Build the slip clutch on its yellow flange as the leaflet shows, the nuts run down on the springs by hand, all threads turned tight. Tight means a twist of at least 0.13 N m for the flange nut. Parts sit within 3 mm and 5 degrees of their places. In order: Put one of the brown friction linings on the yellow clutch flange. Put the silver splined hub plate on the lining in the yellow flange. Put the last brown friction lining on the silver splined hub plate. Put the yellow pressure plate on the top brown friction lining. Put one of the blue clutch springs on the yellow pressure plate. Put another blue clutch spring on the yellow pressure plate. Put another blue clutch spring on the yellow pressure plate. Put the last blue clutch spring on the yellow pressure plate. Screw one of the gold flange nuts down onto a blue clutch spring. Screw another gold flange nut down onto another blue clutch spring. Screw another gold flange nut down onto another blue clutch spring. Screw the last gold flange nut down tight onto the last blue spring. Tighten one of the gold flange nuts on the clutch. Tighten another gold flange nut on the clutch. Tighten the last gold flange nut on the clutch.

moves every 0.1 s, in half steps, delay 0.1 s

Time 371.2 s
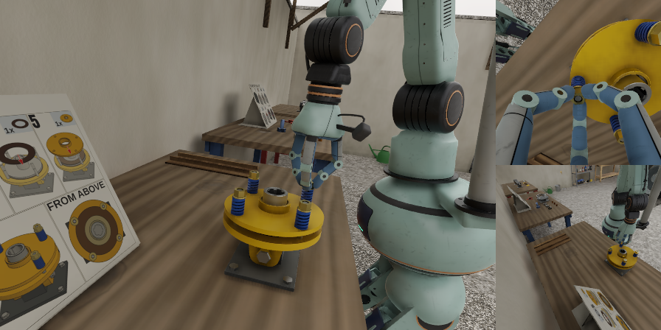C517 R534545382499600500400499494011t500487645i512505645m490508645e579418421

hold
hold
R500496498500502498500
hold
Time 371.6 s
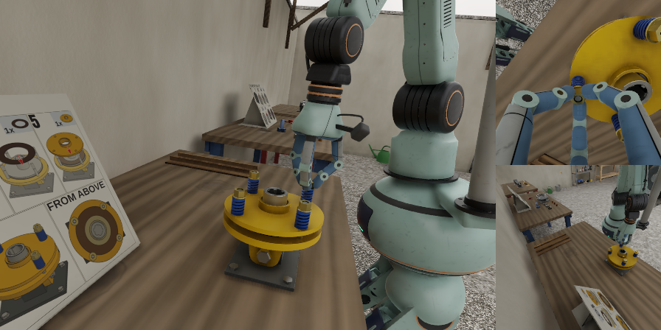C517 R534545382500600500400500495011t500487645i512505645m490508645e579418421

R500496498500502500500
hold
R500496498500502500500
R500496498500504500500i464484467m531475467
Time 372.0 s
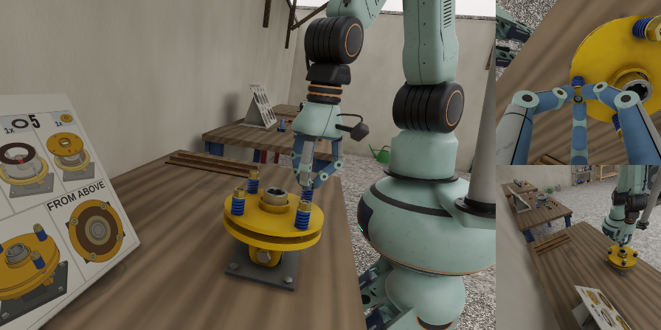C517 R534545382499600500400499496011t500487645i512505645m490508645e579417421

hold
R500496498500502498500
R500496498502502498500
R500496498502504500500
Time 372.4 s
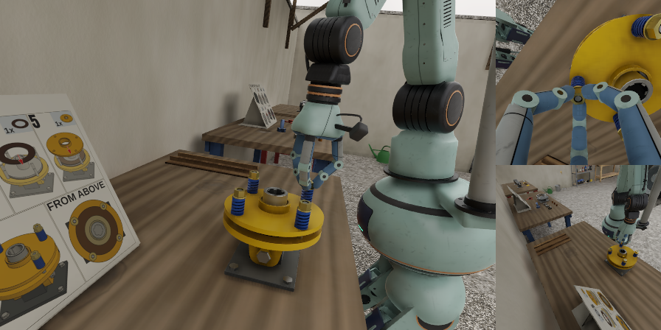C517 R534545382500600500400500498011t500487645i512506645m489508645e579418420

hold
hold
R500496498500502498500
R500496498500504498500
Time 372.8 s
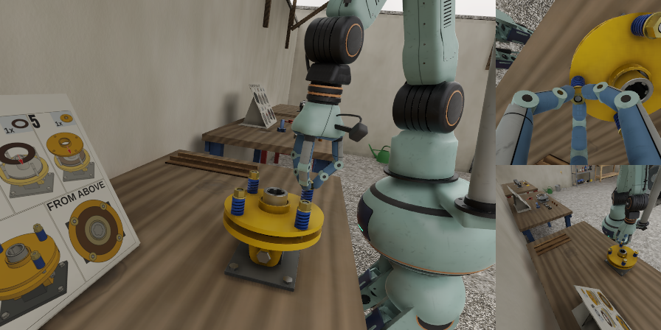C517 R534545382500600500400500500011t500487645i512506645m489508645e579418420

R500496498500504500500t501528481i463485467m530474467
hold
R500496498500502500500
hold
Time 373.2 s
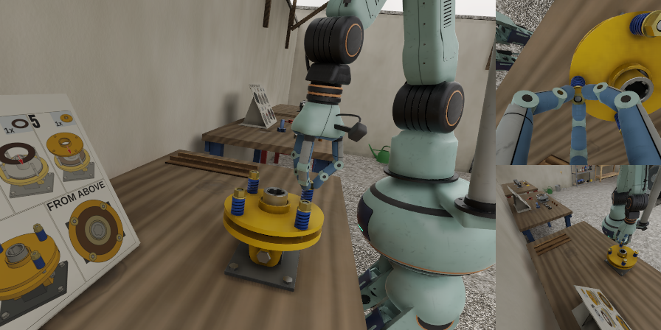C517 R534545382500600500400500501011t500487645i512506645m489507645e579418420

R500496498500504500500
hold
R500496498500504498500
hold
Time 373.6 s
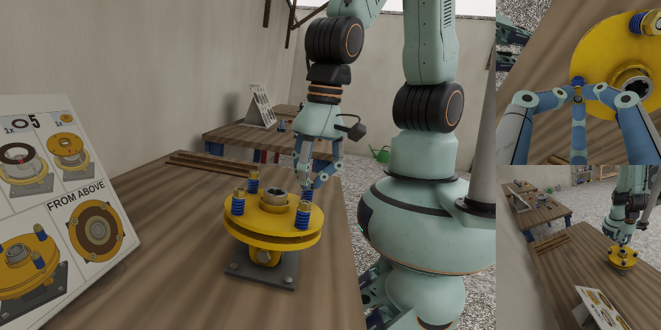C517 R534545382500600500400500504011t500487645i512506645m489507645e579418420

hold
R500496498500502500500
hold
hold
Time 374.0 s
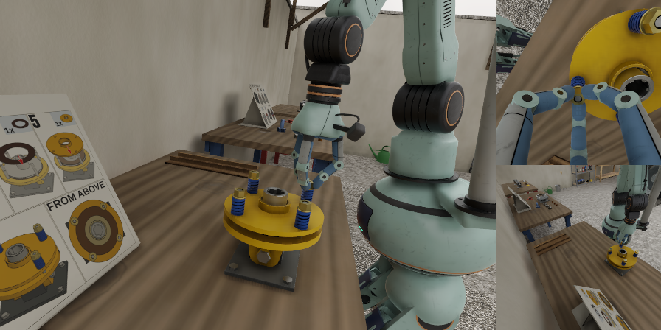C517 R534545382500600500400500505011t500487645i512506645m489507645e579418420

R500496498500528500500
R500496498500550500500
R500496498500536500500
R500496498500514500500t501527481m530473467
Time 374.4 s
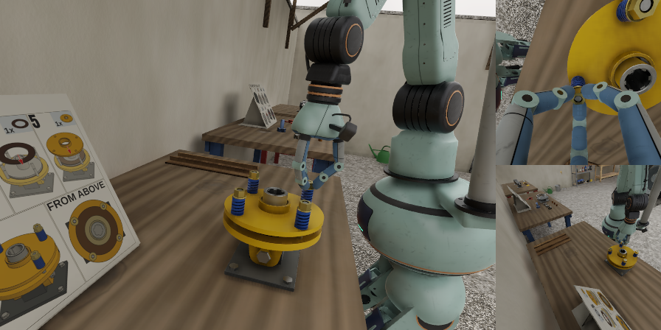C517 R534545382500600500404500527011t500487645i512505645m490508645e579418420

hold
hold
hold
Rt501527481i462486467m529472467
R500496498500504498500
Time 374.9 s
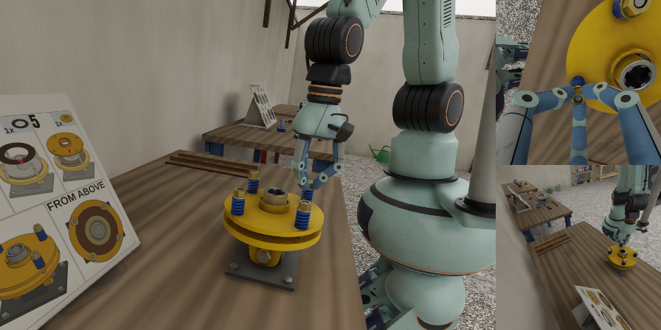C517 R534545382500600500404499528011t500487645i512505645m489508645e579418420

hold
R500496498500504500500
hold
R500496498500504500500
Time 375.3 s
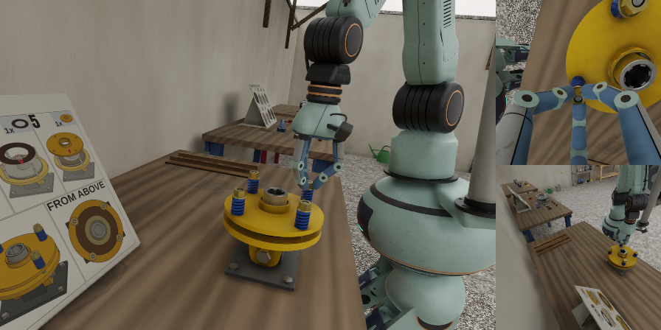C517 R534545382500600500405500530011t500487645i512505645m489508645e579418420

hold
R500496498500504500500
Rt501527481i462487467m529471466
R500496498500504500500
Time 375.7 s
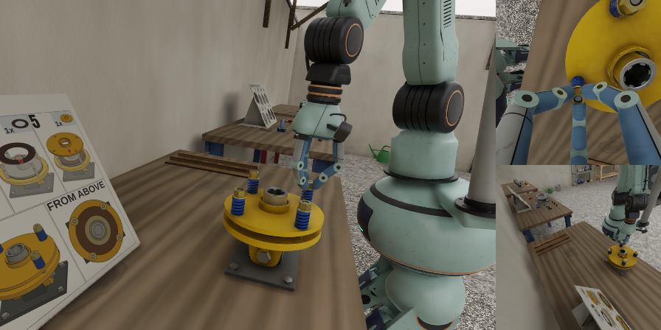C517 R534545382500600500405500532011t500487645i512505645m489508645e579418420

hold
R500496498500504498500
hold
R500496498500504500500
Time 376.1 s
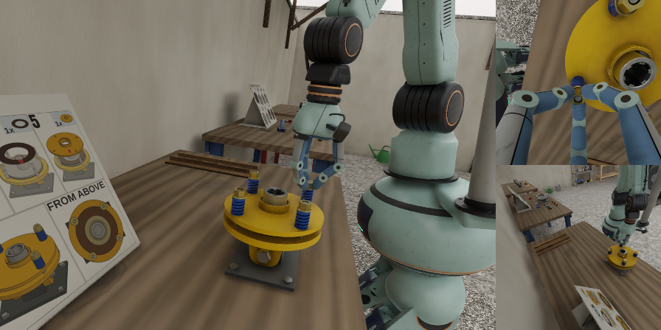C517 R534545382500600500406500533011t500486645i512506645m489507645e579418420

hold
R500496498500504500500
hold
R500496498498504500500
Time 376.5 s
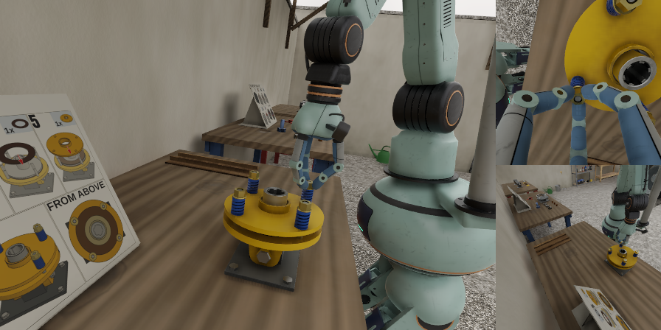C517 R534545382500600501406500535011t500486645i512506645m489507645e579418420

hold
R500496498500504500500
hold
R500496498500504498500
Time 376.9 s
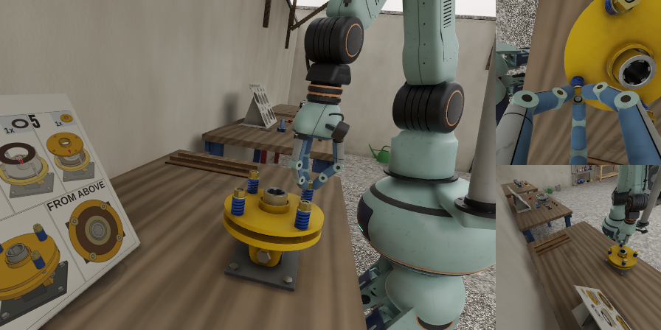C517 R534545382500600500407499536011t500486645i512506645m489507645e579418420

hold
R500498498500504500500t501527481i462488467m529471466
Rt501528481
Rt501528481
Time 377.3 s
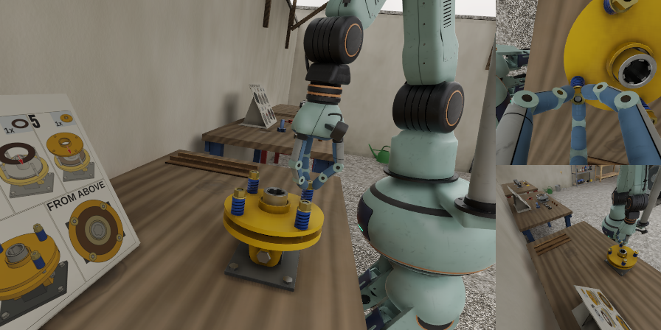C517 R534545382500600500407500538011t500486645i512506645m489507645e579418420

Rt501527481
Rt501527481
Rt501527481
Rt501527481
R500496498500504500500t501527481
Rt501527481m529470465
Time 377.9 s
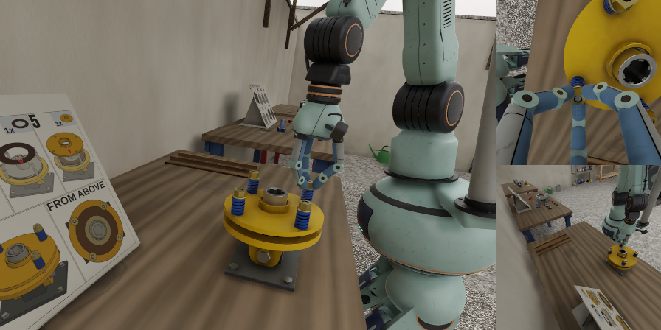C517 R534545382500600500408500538011t500486645i512506645m489507645e579418420

R500496498500504500500t501527481
Rt501527481
R500496498498504498500t501528481m529471466
R500498498498506498500t501527481i462488467m530472466
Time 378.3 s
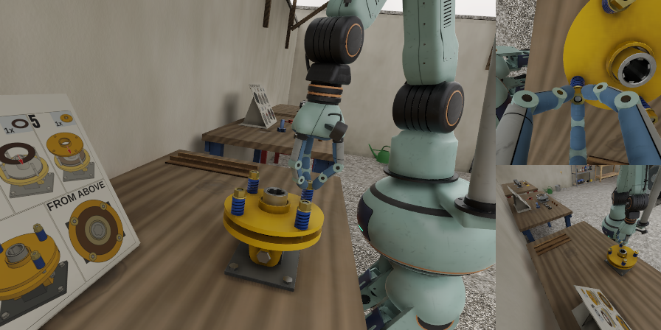C517 R534545382500600500408500539011t500486645i512506645m488506645e579418420

Rt501527481
R500496498500504500500t501527481
Rt501527482
R500498498500504500500t501527482
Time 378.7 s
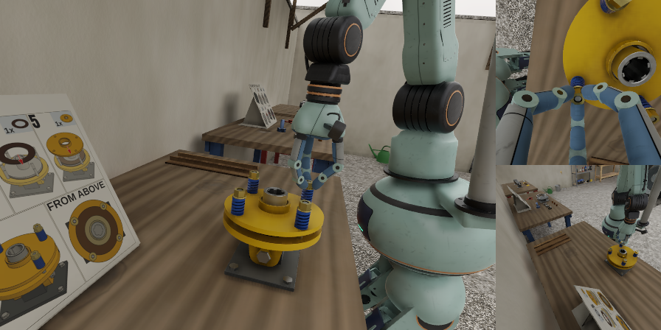C517 R534545382500600500409500542011t500486645i512506645m488506645e579418421

Rt501527482
R500496498500504500500t501527481
R500496498500504500500t501527481
R500498498500504500500t501527482
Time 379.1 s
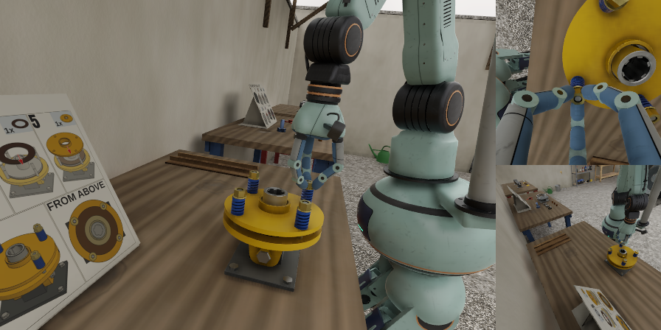C517 R534545382500600500410500543011t500486645i512506645m488506645e579418420

R500498498500504500500t501527482
R500496498500504500500t501527482
R500496498500506500500t501527482
Rt501527482m530473466
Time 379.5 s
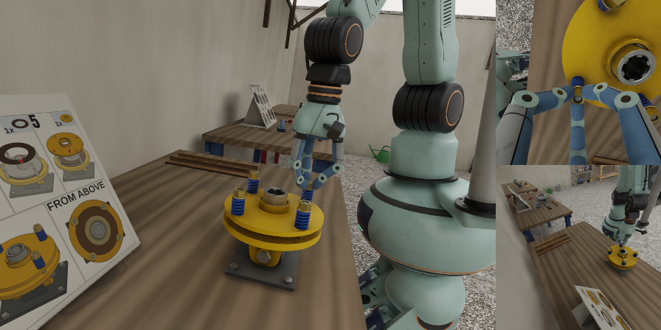C517 R534545382500600500410500544011t500486645i512506645m488506645e579418420

Rt501527482
R500498498500504500500
R500498498500506500500
hold
